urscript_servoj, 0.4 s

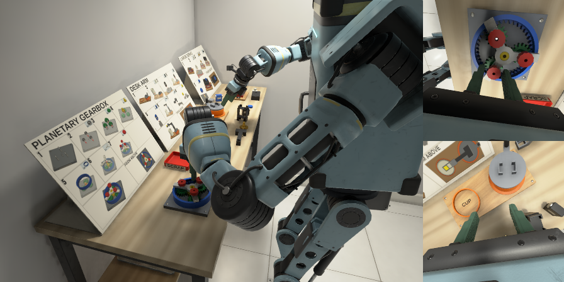R joints 33 71 -46 122 -143 72 71, 407 -395 123, 46 -16 -87, -34 -94 -1, 60. L joints 45 28 -58 105 -132 102 141, 376 133 60, -1 0 -100, 99 -16 -1, 34. Torso joints 518. Base. Camera 160 769 576, 23 -84 -49, -96 -27 0
servoj([0.5686, 1.2356, -0.8071, 2.1379, -2.4931, 1.2584, 1.2409]) # right
rq_move(117) # right
servoj([0.7914, 0.4873, -1.0136, 1.8331, -2.3058, 1.7725, 2.4569]) # left
rq_move(177) # left
set_torso([0.518])
set_base([0.000, 0.000, 0.0000])

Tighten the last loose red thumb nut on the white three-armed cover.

servoj([0.5684, 1.2358, -0.8071, 2.1388, -2.4936, 1.2590, 1.2417]) # right
servoj([0.7741, 0.4807, -0.9883, 1.8336, -2.3167, 1.7843, 2.5623]) # left
rq_move(228) # left
